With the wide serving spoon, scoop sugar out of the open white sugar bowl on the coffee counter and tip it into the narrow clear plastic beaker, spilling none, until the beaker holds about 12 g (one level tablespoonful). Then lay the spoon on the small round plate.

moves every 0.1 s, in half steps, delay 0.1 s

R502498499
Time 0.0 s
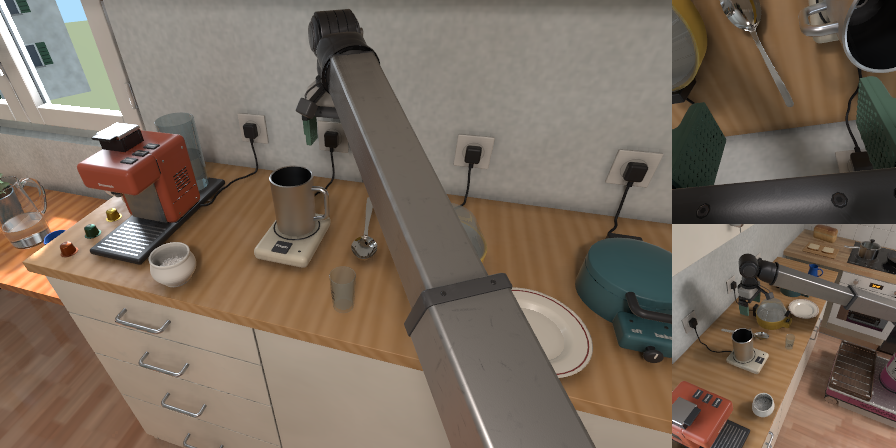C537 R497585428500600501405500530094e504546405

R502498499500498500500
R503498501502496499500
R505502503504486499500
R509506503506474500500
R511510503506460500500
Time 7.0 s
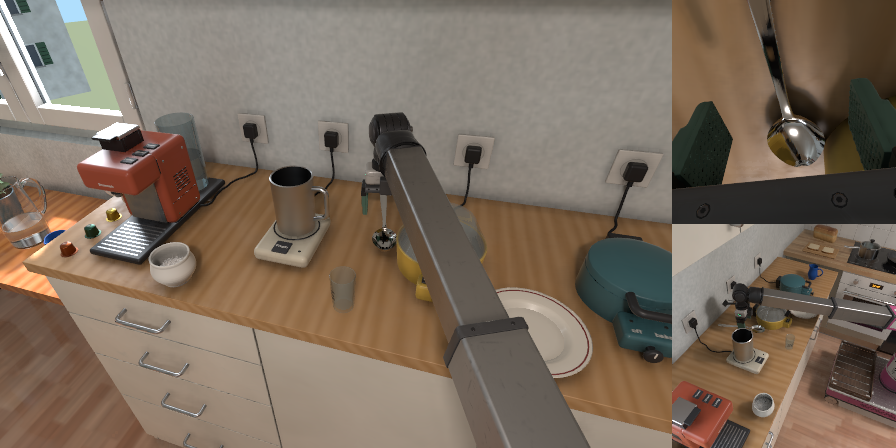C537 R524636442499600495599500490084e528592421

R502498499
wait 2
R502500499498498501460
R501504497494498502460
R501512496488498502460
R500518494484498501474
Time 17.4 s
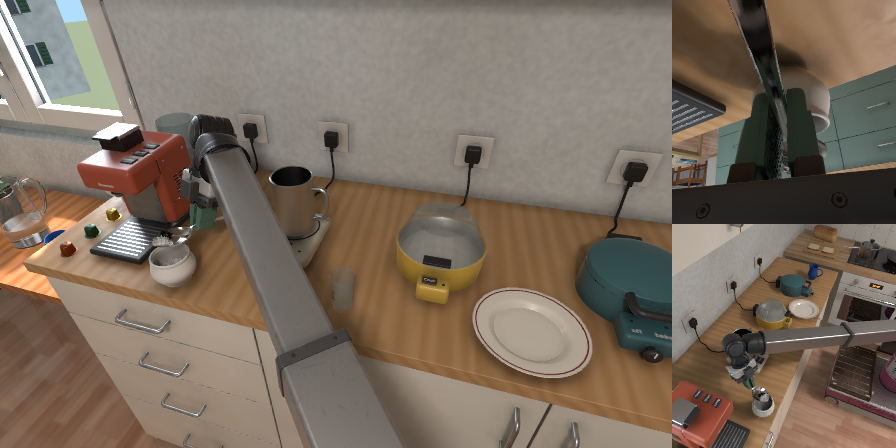C537 R425625416475592469578500437009e448585410

hold
hold
hold
hold
hold
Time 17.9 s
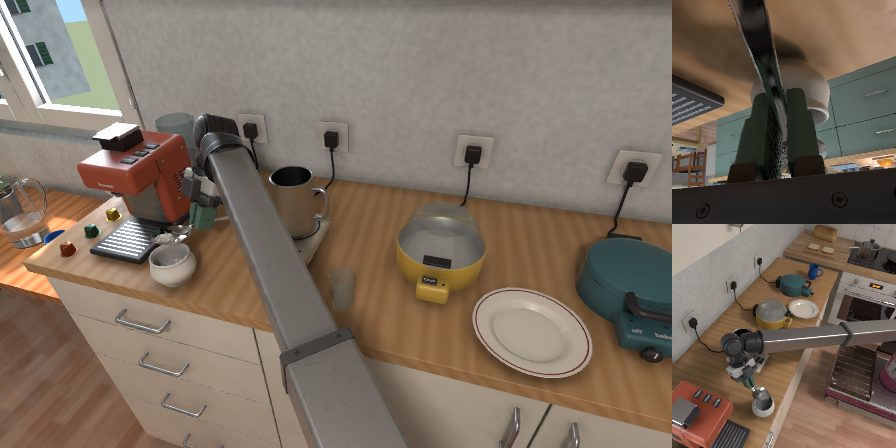C537 R424625416472590466578500437009e449586411

R499496498
hold
hold
R502498499
hold
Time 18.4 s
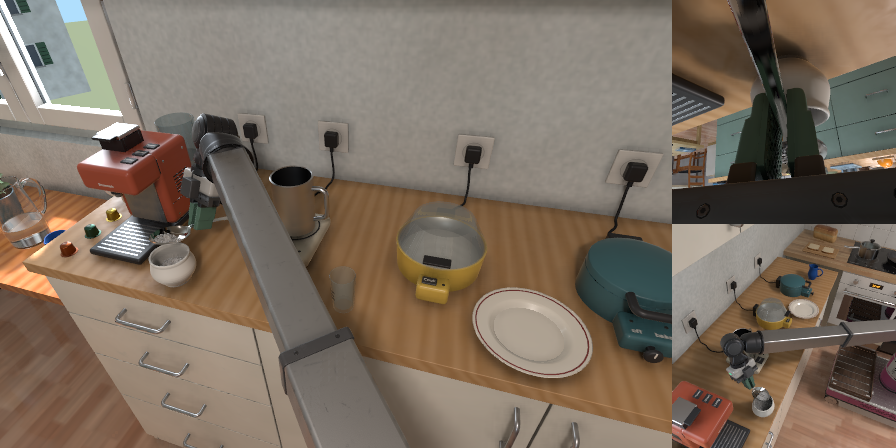C537 R424625416472590466578500437009e448586411

R502496499
R501494497
R501492491500502500500
R500486479500506500500
R502480466500510500500
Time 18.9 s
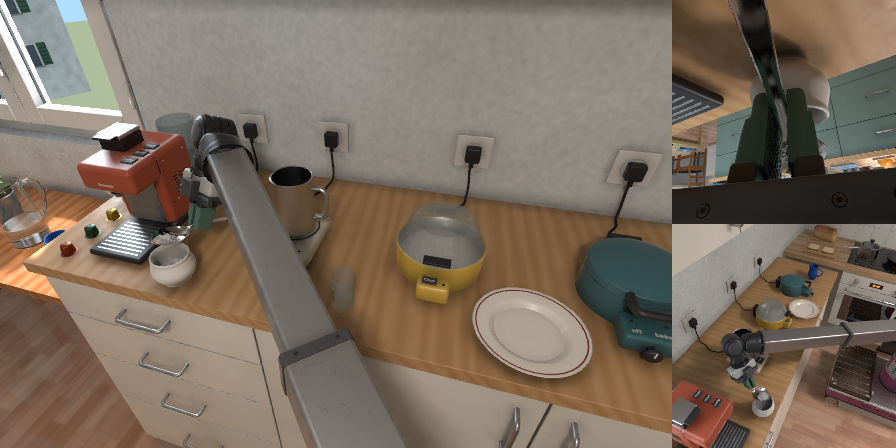C537 R424625415472590466577500437009e448586410

R507472449502514499500
R515466436504516499500
R529464428503520497500
R543466425501524497500
R557470429501526497500
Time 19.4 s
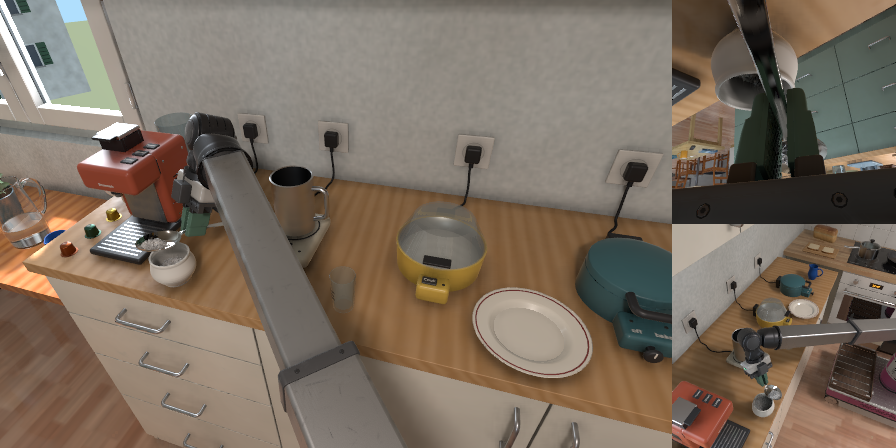C537 R427618402469591472568500427009e453580394

R565472435501526497500
R574478443501526497500
R580482447501526497500
R584486454501526497500
R588490461501526497500
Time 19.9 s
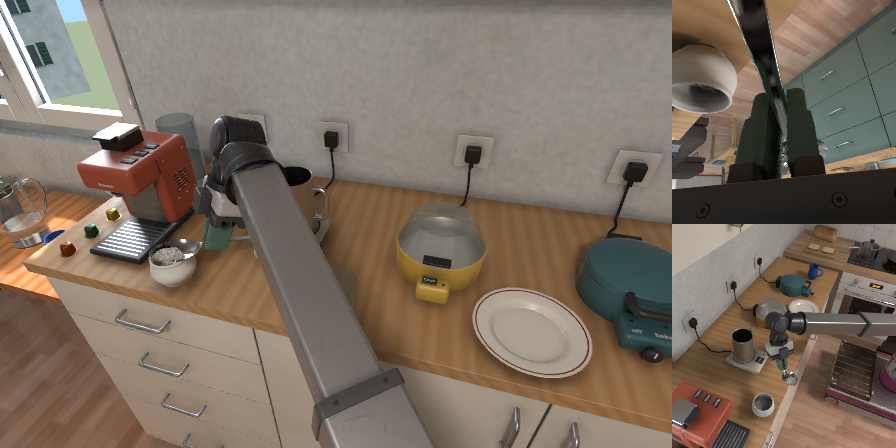C537 R444612385466592481548500413009e471574373

R593494468501524497500
R596496472501524497500
R597498475501524497500
R596500478499524498500
R598502484499524498500
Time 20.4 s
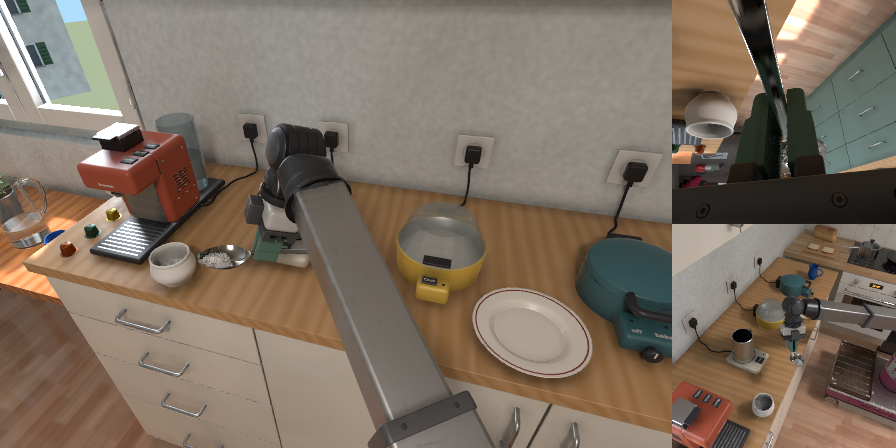C537 R466612377464593489529500404009e494574359

R599506487499524498500
R602508491501522496500
R601510493501522496500
R600512498501520497500
R599514500499520498500
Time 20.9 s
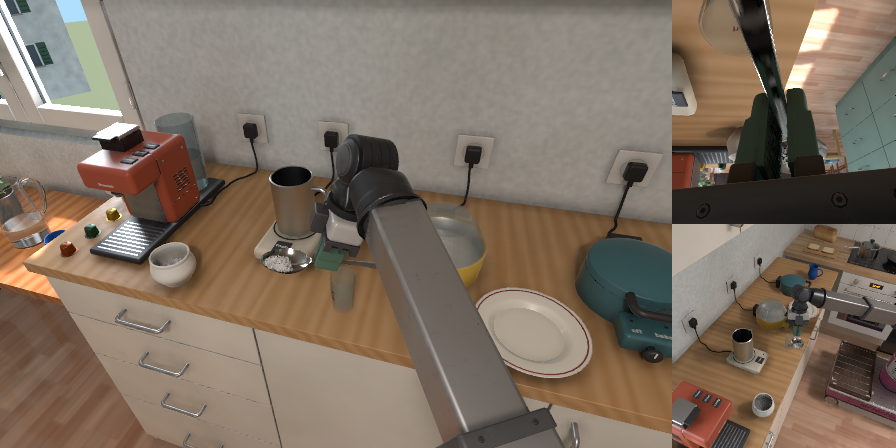C537 R494614373465594498506500400009e517576352

R595516503499518498500
R590518505499516498500
R578520509499512498500
R566518508499508498500
R551516509501504497500
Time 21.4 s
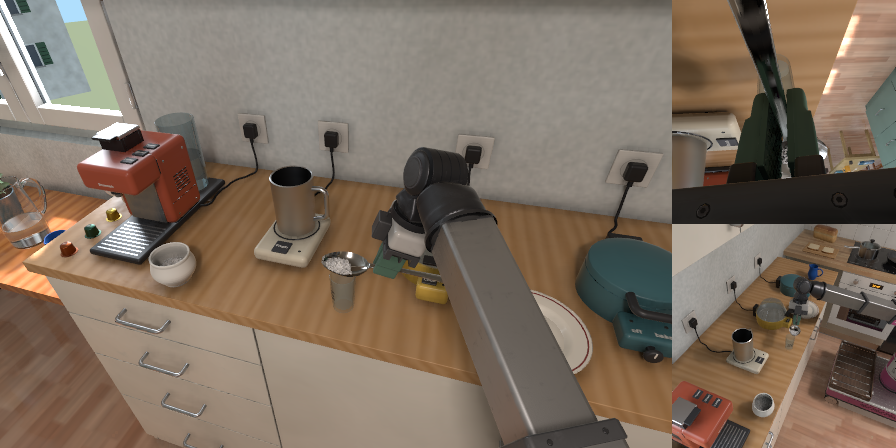C537 R517619374467594503490499400009e538581350

R536514507
R521510508499500498500
R512504505
hold
hold
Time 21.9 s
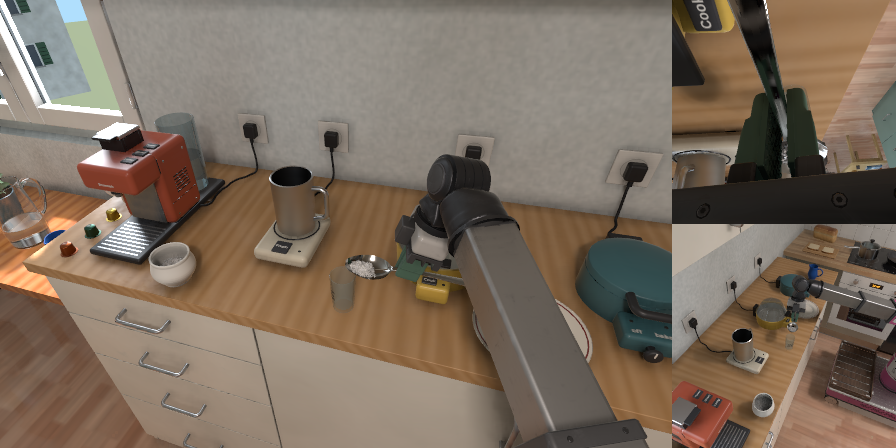C537 R526623376468595503489500401009e545584351

hold
R501492502499498492500
R501484504498496482500
R500478506497494472500
R500474506497494465500
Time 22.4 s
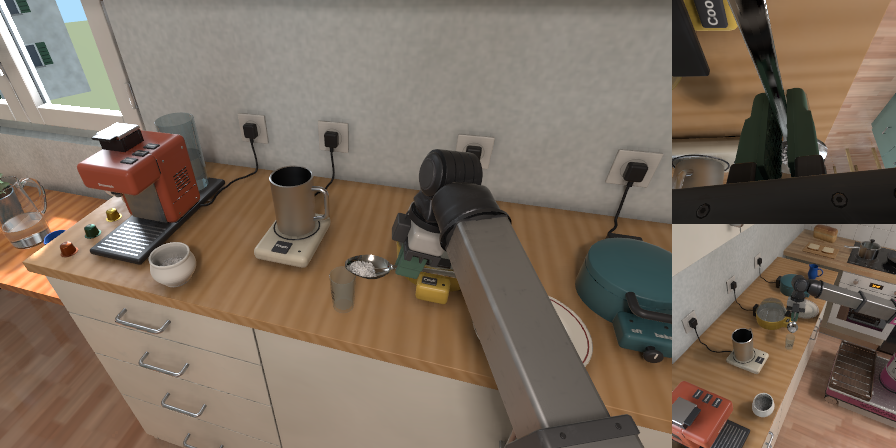C537 R526621376477597502491500400009e542582352

R496472508499494463500
R494472506499492463500
R492472507499492463500
R490472507499494463500
R487472506499494463500
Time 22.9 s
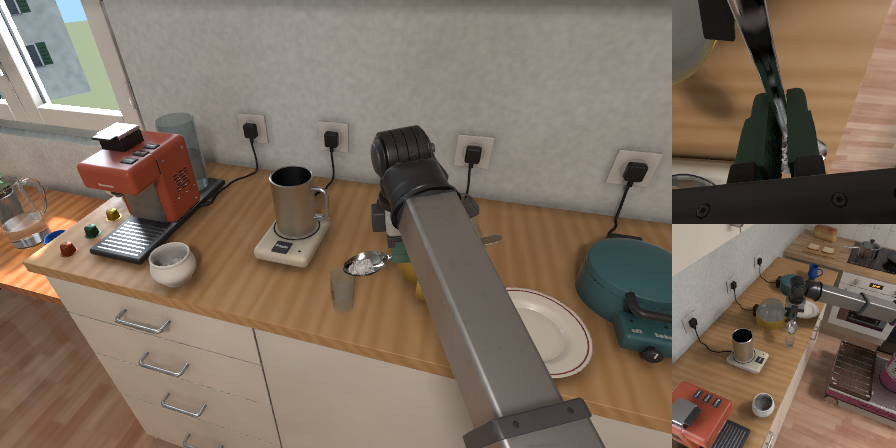C537 R524615378511599500497500400009e526575355

R487474506499494463500
R485476505499492465500
R483476505500492466500
R485480505500492468500
R487484506502492472500
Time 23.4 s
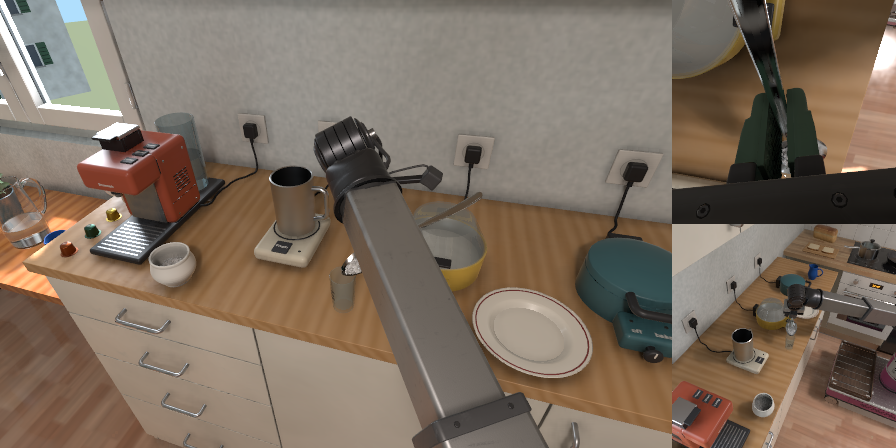C537 R519609380543590501503500400009e508572357

R487486504503492476500
R487486504502492479500
R489488504502492480500
R488488502502494480500
R489488499503496482500
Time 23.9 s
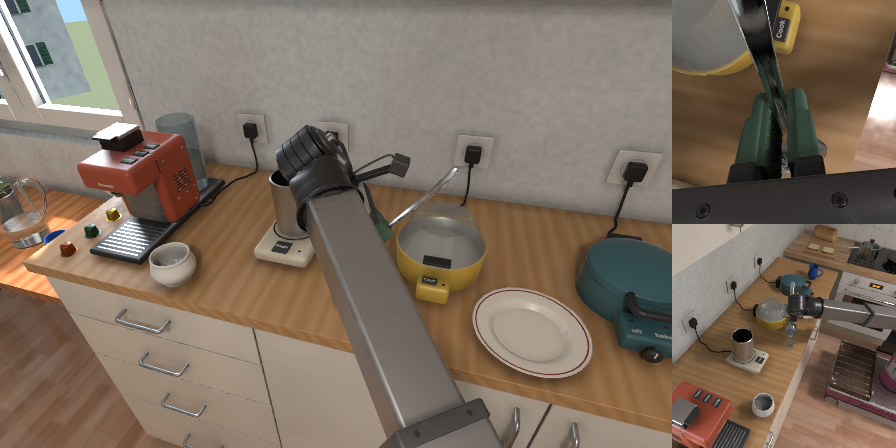C537 R516606381561579506511500401009e496575356

R489490499503498482500
R489492499503498482500
R487492500502496480500
R485490499502498479500
R484490497503500478500
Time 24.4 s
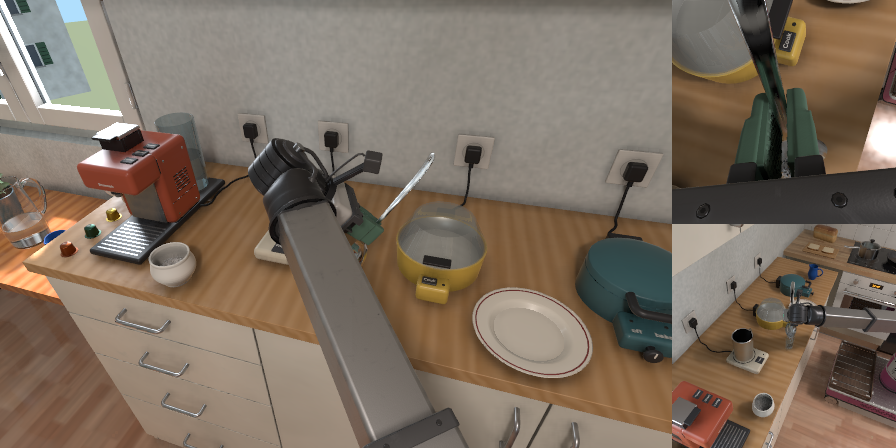C537 R512604381574567510513500401009e487578355

R482492497503500476500
R482492497503500476500
R483492499503500478500
R487492498503500482500
hold
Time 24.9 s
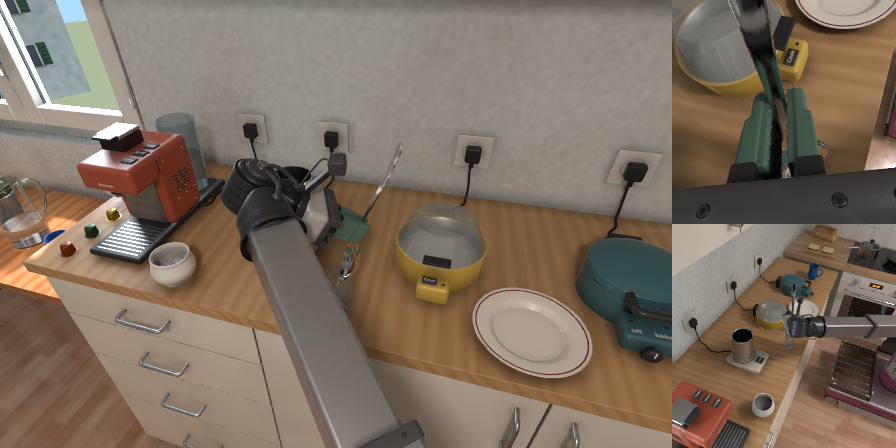C537 R507603381586550511513500401009e476584354

hold
R502498499500500500500
hold
hold
hold
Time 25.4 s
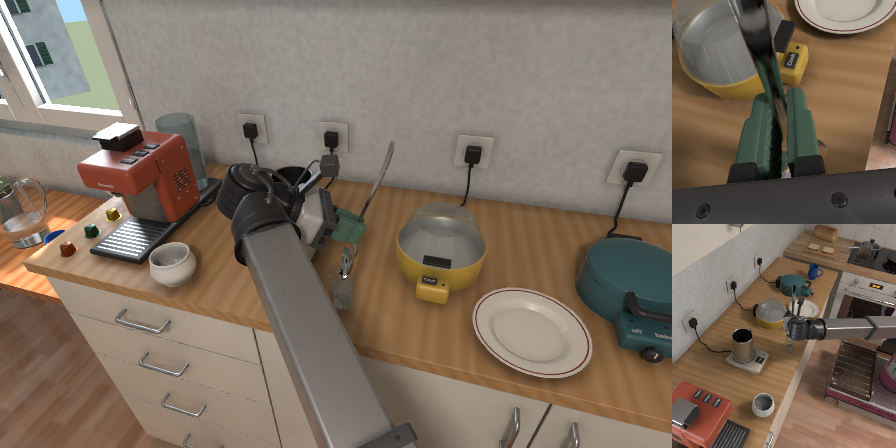C537 R506602380587548511513500401009e474585353

hold
R502492499
R503486501
R503474501
R496462501499498498500
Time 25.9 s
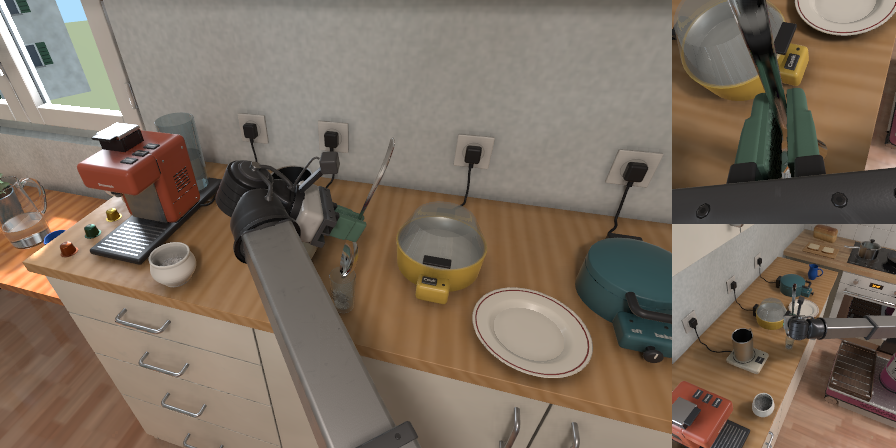C537 R506601380587548511513500401009e474584353

R473458507500494494500
R445460513503490489500
R419468522504488486500
R401476525504486486500
R393486528502488487500
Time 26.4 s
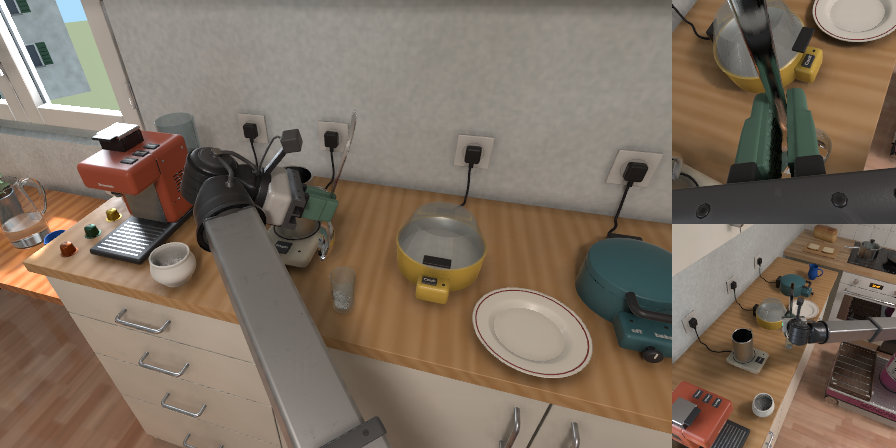C537 R493592384590540519520500402009e463579354

R393492526502490487500
R393496528503490489500
R391498526505490488500
R393498526505492488500
R392500524503494489500
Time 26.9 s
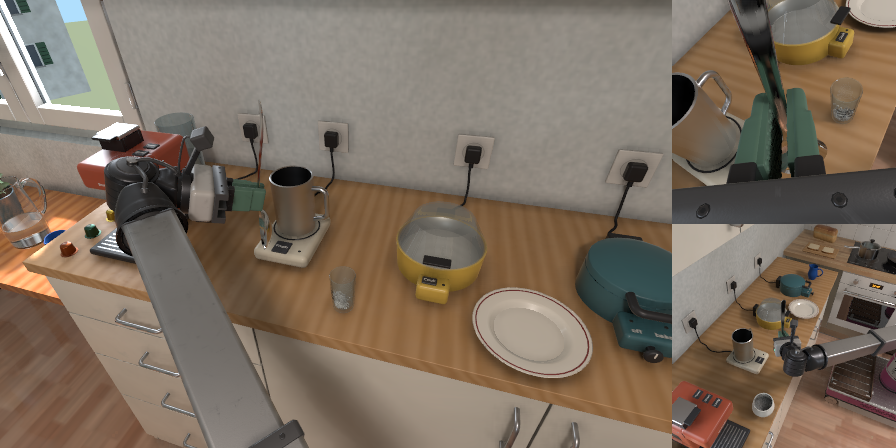C537 R463591391592529528530500404009e435582357

R392502524503496491500
R393504526505496490500
R394508523505496488500
R396510523503498489500
R399514520503500489500
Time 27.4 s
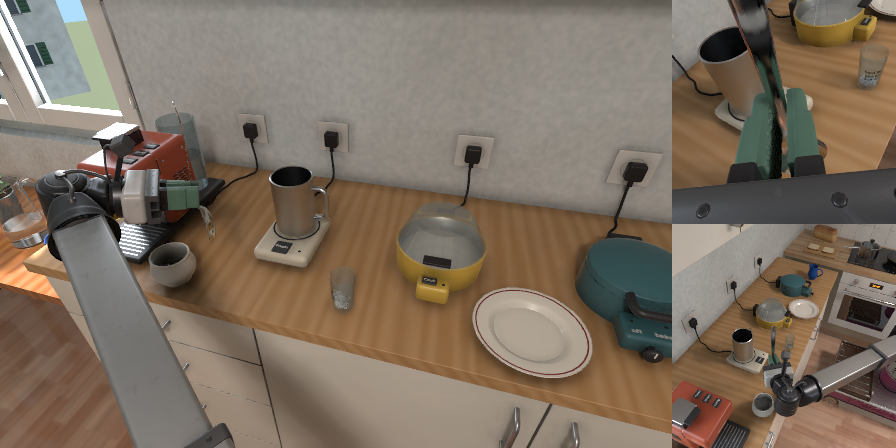C537 R434593397593518532533500406009e407588362

R407518519505502488500
R429522514505502490500
R449520510504500492500
R474516504503500495500
R488510502
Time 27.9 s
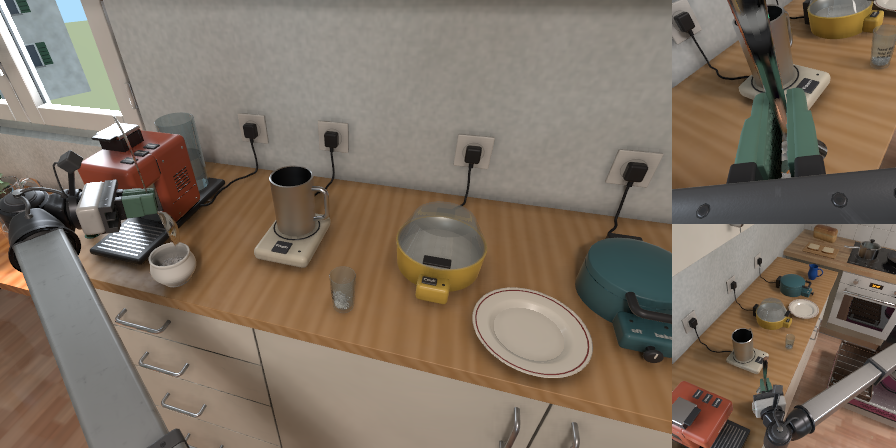C537 R415598401594509532532500405009e385597367

R498502501499502498500
hold
R504496501500500500500
hold
R502498499
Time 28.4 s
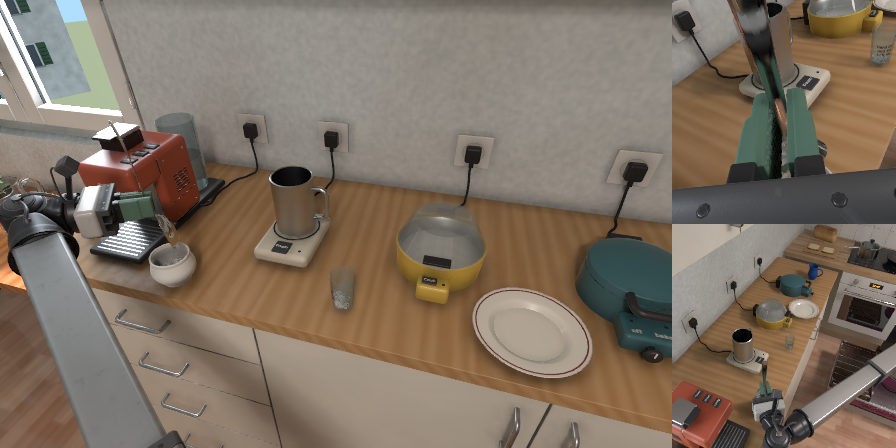C537 R413600401595508532532500405009e383600368

R502508499
R502522499
R502536499
R502544499
R503544501
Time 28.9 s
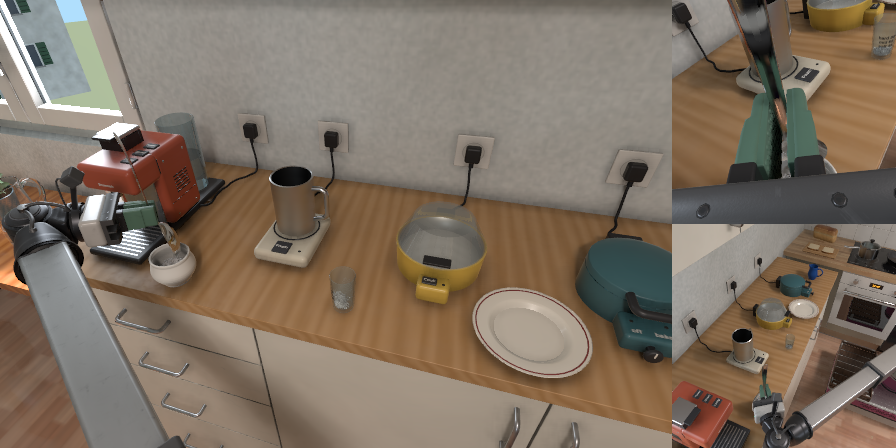C537 R413606401595507532532500405009e383604367

R503540501
R504530501499500503500
R506522500498500507500
R513514502495500516500
R518506505491500526500
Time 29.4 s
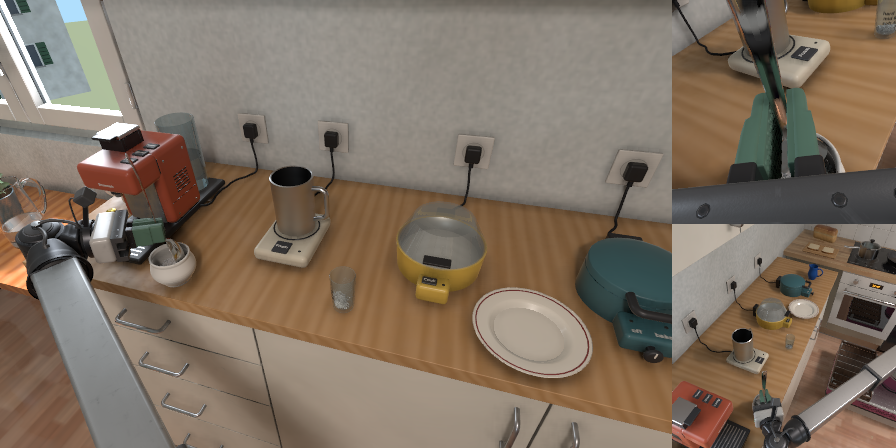C537 R414615402594511532532500405009e384613367

R521502506488500533500
R521502506487500538500
R519504507487500538500
R519504507489500537500
R518506505489500537500
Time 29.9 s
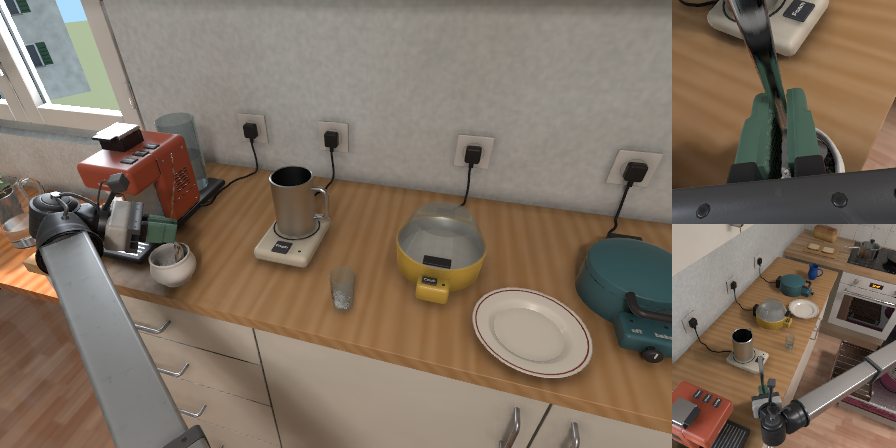C537 R418617403586543529532500405009e392601370

R518510505489500537500
R518512505487502538500
R516512505487502538500
R516514503488502535500
R513514502489504533500
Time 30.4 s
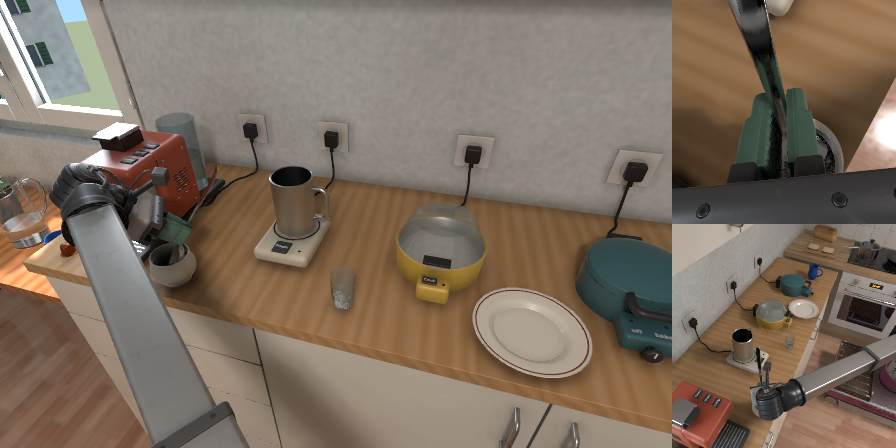C537 R422621404566572521531500405009e404591374

R511512501491506530500
R508510499492506528500
R510506499493508525500
R510502497493508525500
R507498496495508523500
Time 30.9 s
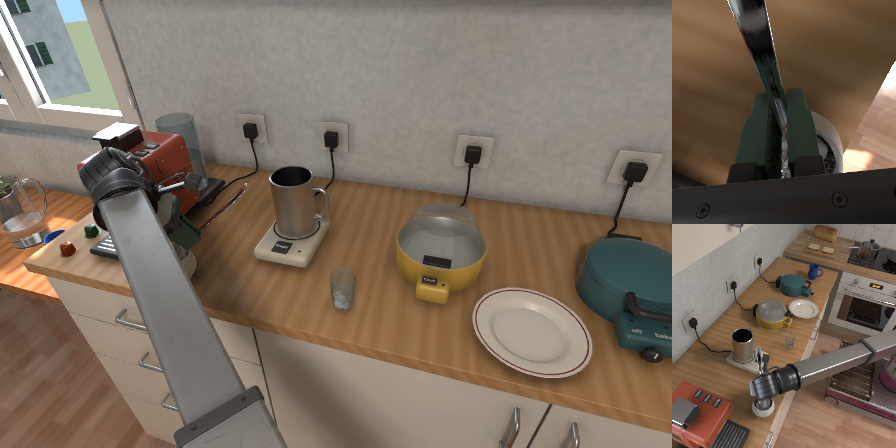C537 R425624404546588512525500403009e415587378

R509494495494510521500
R512488498495510518500
R515484500497510516500
R514486498498508513500
R516488497497508511500
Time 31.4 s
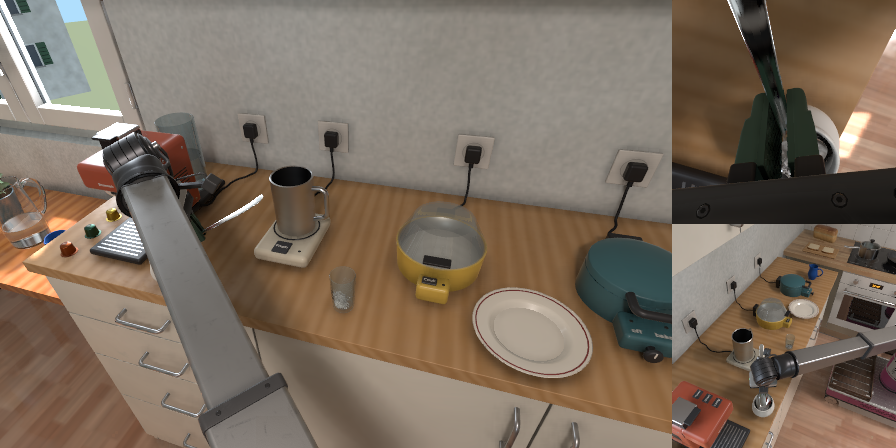C537 R427623404531595505517500401009e425583381

R518490496498508513500
R518492496499508517500
R518496496498508521500
R515500495498508528500
R513504496498508532500
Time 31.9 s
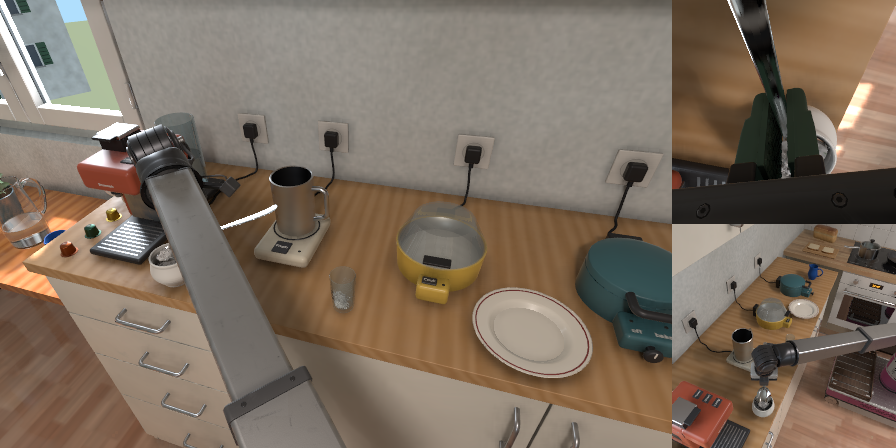C537 R431622403519598502511500401009e434580381

R511508494496508533500
R509510495496508535500
R505508494499508536500
R503506495501508535500
R501502496500506534500
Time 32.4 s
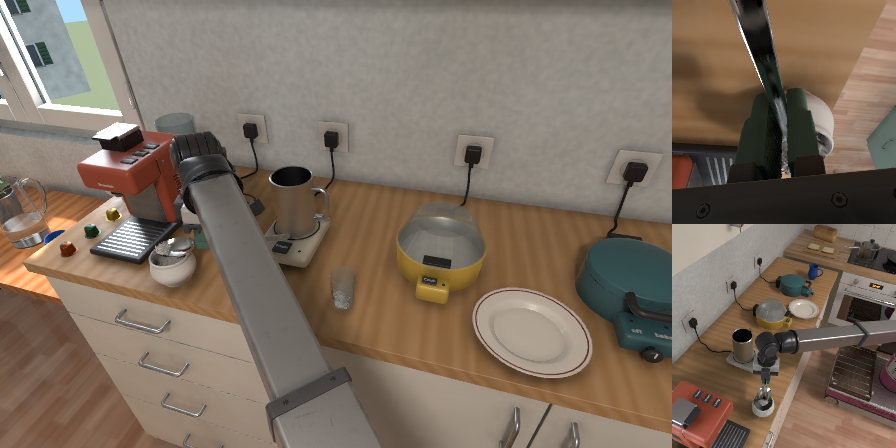C537 R433625401488599499503500400009e450582381

R499498496498506534500
R497494497500506532500
R497494497500504527500
R497494497500502521500
hold
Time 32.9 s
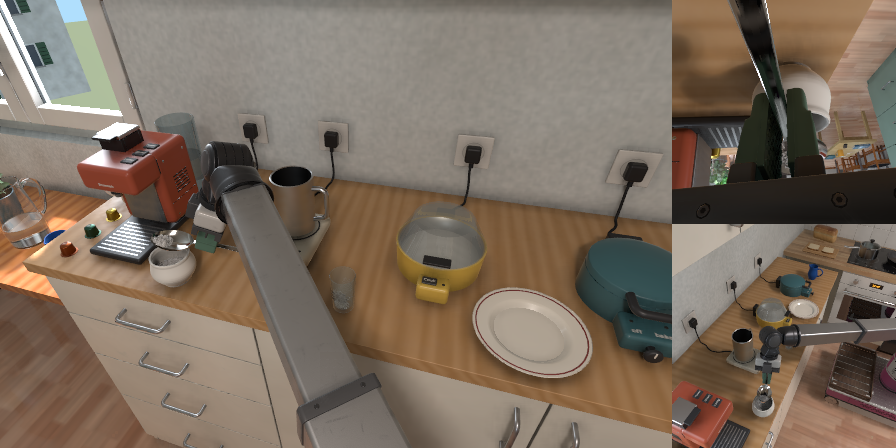C537 R432625400459591501498500400009e462586379

R500496500501500504500
hold
hold
hold
hold
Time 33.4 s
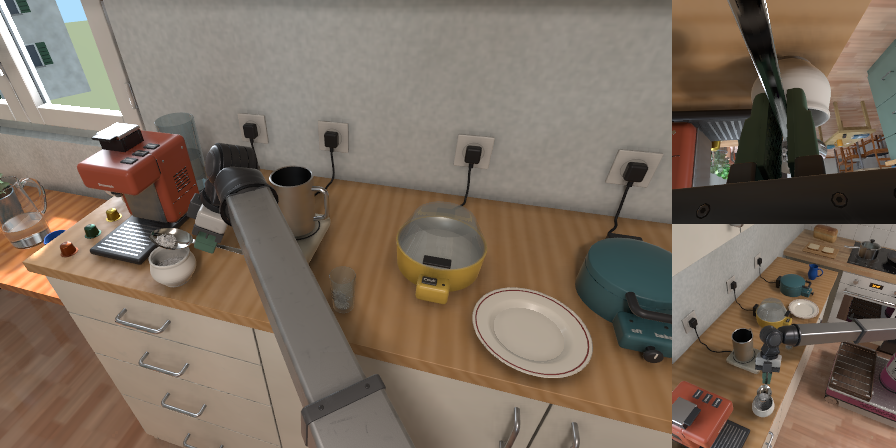C537 R431625400456590501498500400009e464587378

hold
hold
hold
hold
R504494499500502500500
R509490495
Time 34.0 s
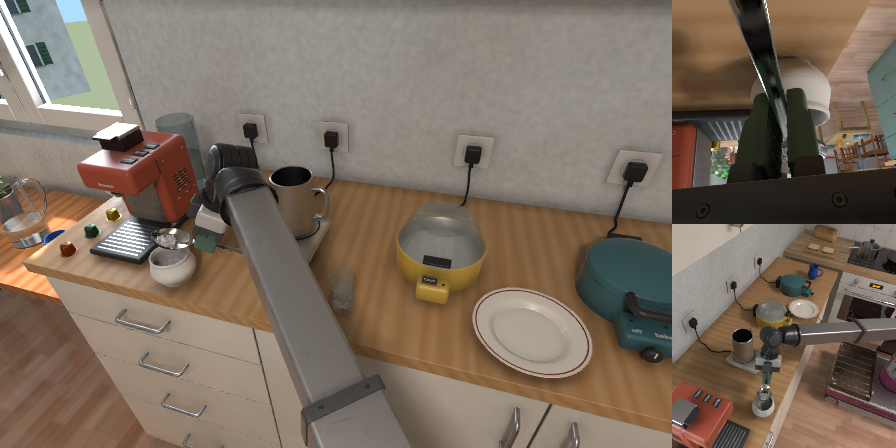C537 R431625400456590501498500400009e464587378

R520482491499502498500
R534472489499504498500
R553464487499502498500
R570460484499502496500
R584460482
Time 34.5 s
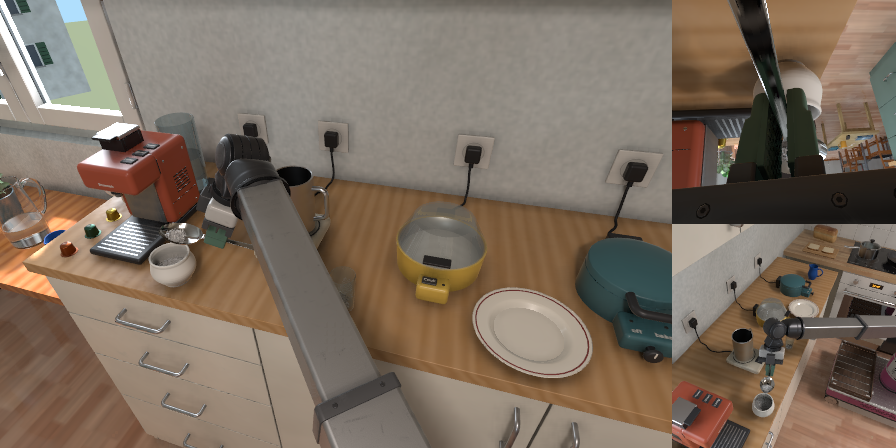C537 R438620398457590502495500400009e469582376

R594464478501500496500
R597472475501500496500
R601476474501502496500
R600482472499504496500
R600488472499506496500
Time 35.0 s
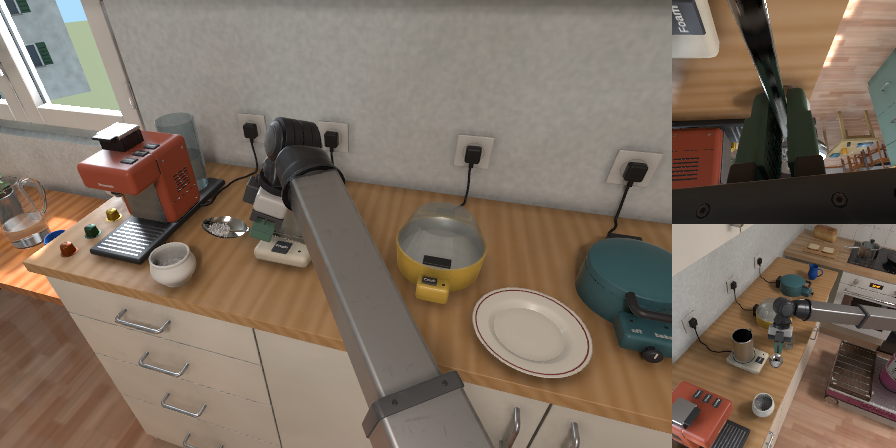C537 R462612392461592502494500400009e490575369

R600494470499506496500
R602498470499506496500
R601502468499506498500
R601506468501508497500
R599512468501508496500
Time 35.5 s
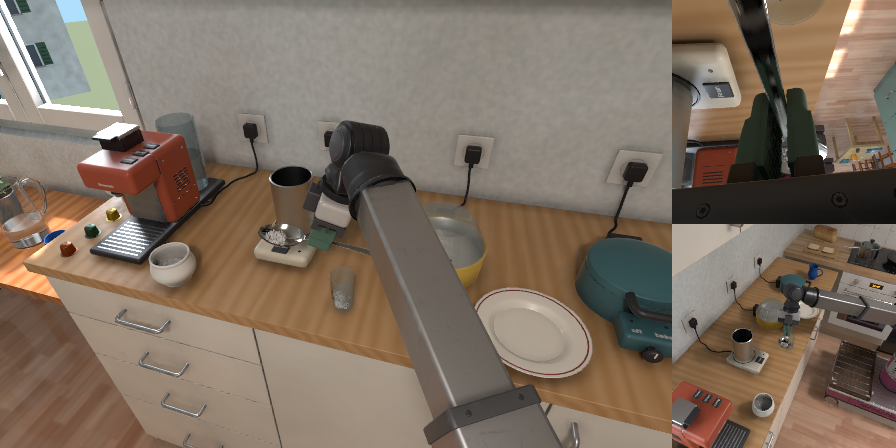C537 R491612384464593504488500401009e513574360

R597516469499506496500
R596522472499506496500
R593524475
R582526482499500496500
R568524491499496496500
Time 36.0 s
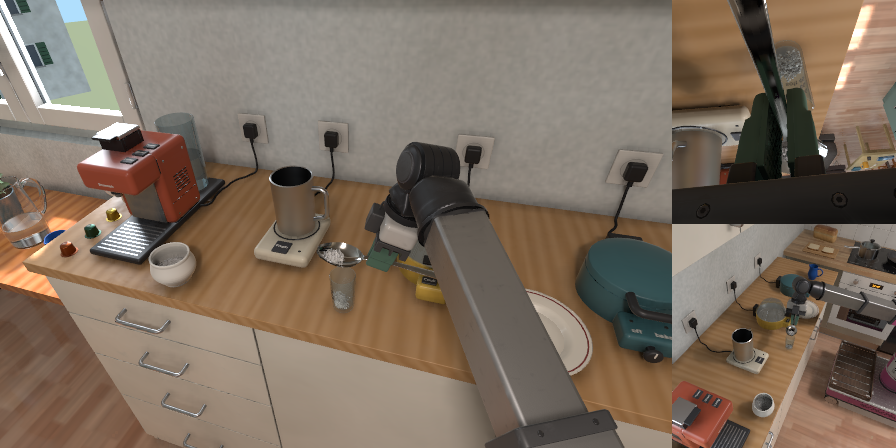C537 R513617377467594506483500401009e534579351

R552522498499494498500
R535516504499492498500
R520510504499494498500
R509504503500496500500
hold
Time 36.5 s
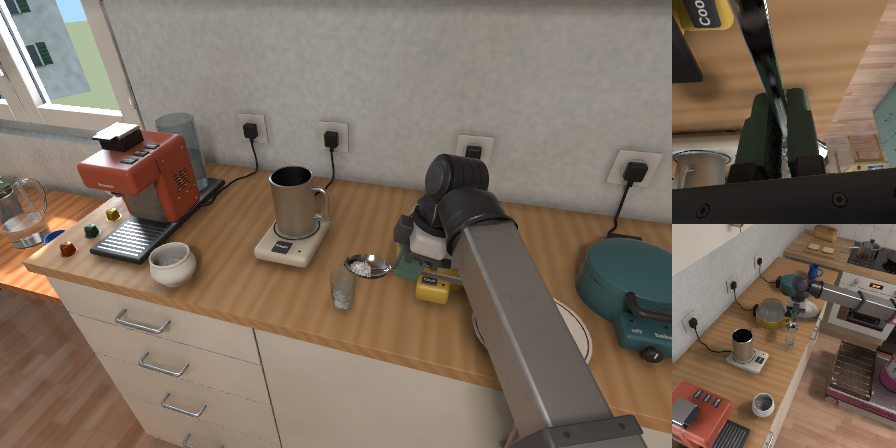C537 R525623376469595503488499401009e544584351

hold
hold
R503490501499498490500
R503484503498496480500
R502478506497494472500
R500476506498494467500
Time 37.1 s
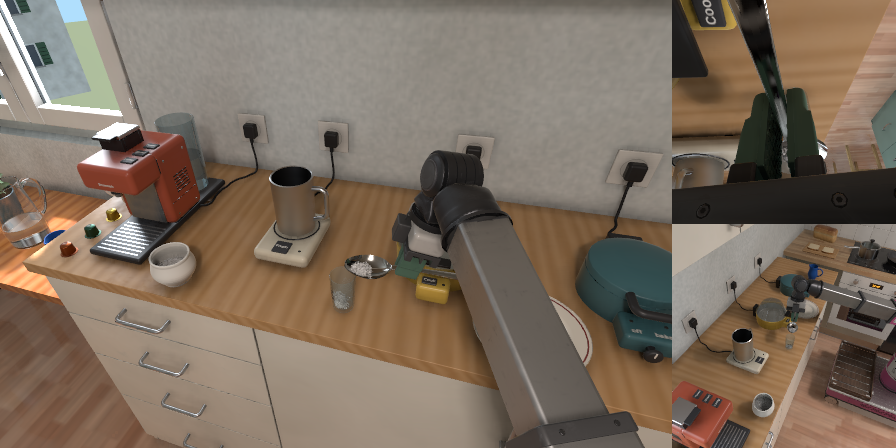C537 R526622376475597502490499400009e541582352

R496472508499494463500
R494472506499494463500
R492472507499492463500
R492472507499492463500
R489472506499494463500
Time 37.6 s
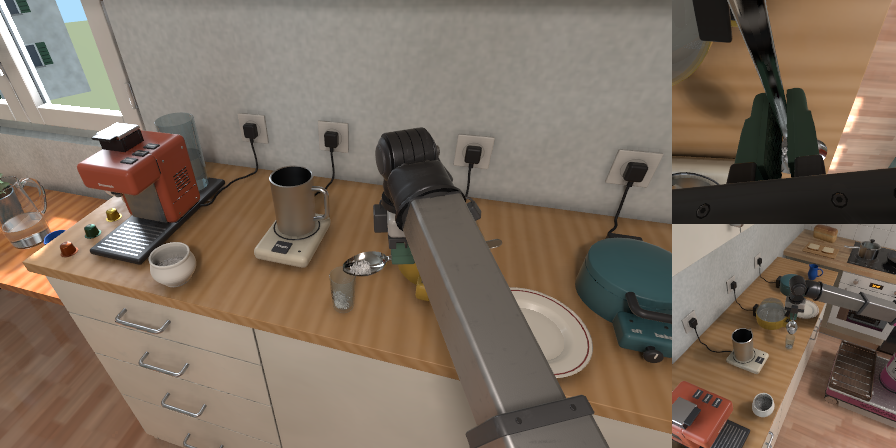C537 R524616378508600500496500400009e526575356

R487474506499494463500
R485474505499492465500
R483476505502492466500
R485480505501492470500
R487484504502492474500
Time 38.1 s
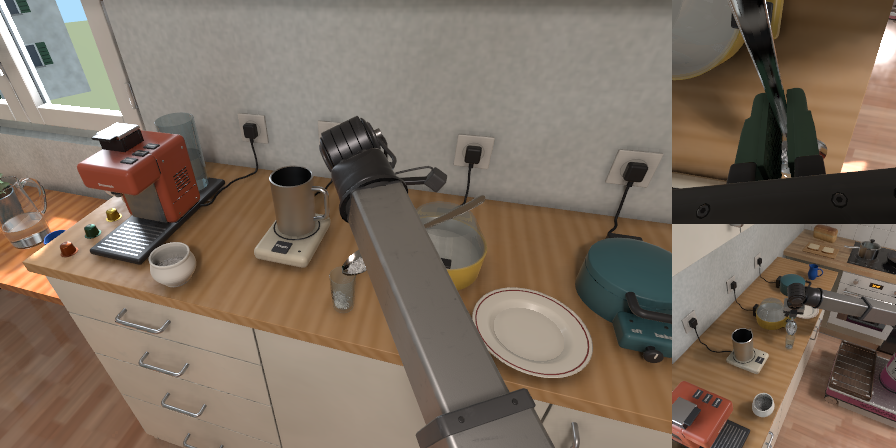C537 R520609380540591501503500400009e508572357

R487486504501492477500
R487486504501492477500
R489488504502494479500
R488488502502494480500
R487490500503496482500
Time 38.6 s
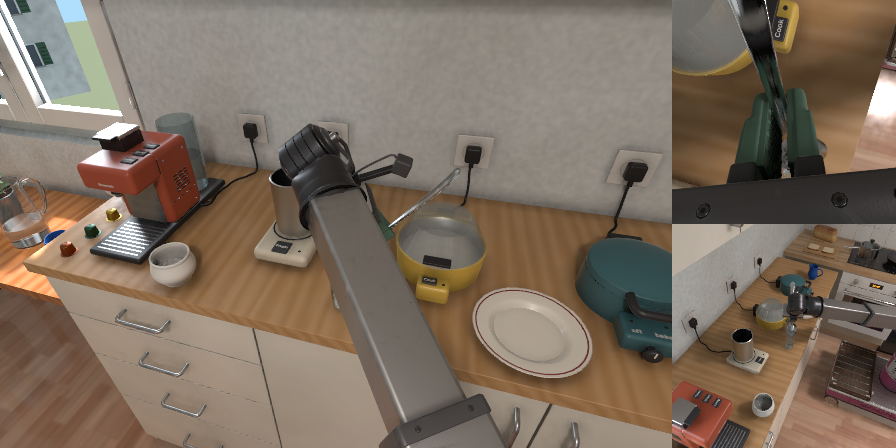C537 R516606381560580505510500400009e495575356

R489490499503496482500
R489490499503496482500
R487490500502498480500
R485492499502498480500
R485492499503498478500
